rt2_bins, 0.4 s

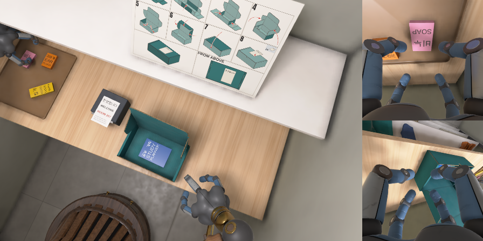R 531 -393 141, 27 49 -83, 40 73 56, 55, tips 0 -37 179, 38 0 178, 0 38 178, -37 0 179. L 826 515 71, 31 -2 -95, -61 77 -21, 97, tips 0 58 179, 58 0 179, 0 -58 179, -58 0 179. Base. Camera 534 -343 1134, 21 8 -97, 35 -94 0

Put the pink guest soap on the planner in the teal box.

0 128 128 128 128 128 128 182 128 128 128 128 128 128 128 128 128 128 128 128 126 128 105 128 128 128 128 128 128 128 128 128 128 128 128 128 128 128 128 128 128 128
